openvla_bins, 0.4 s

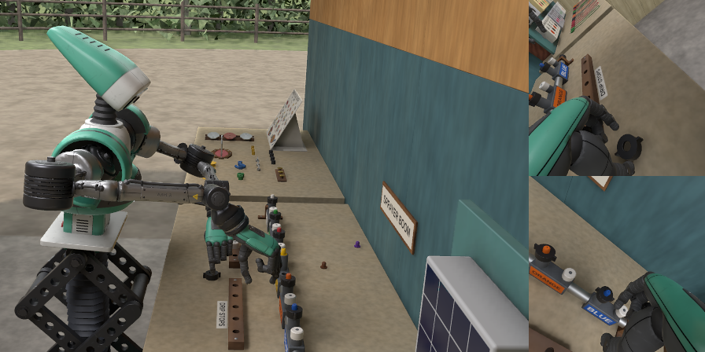R -8 228 1388, -3 96 28, 100 1 7, 23, tips 15 20 124, 15 73 125, 6 43 74, -10 40 66, -22 39 60. L -147 253 1766, -4 96 28, -13 -28 95, 31, tips 15 -15 125, 15 -78 125, 7 -44 74, -10 -40 66, -21 -39 60. Base. Camera 1632, 4 -96 -28

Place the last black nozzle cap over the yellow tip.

128 128 128 128 128 128 61 128 128 128 128 128 128 128 128 128 128 128 128 128 128 128 127 141 131 128 128 128 70 128 124 128 128 131 128 128 128 128 128 128 128 128 128 128 128 128 128
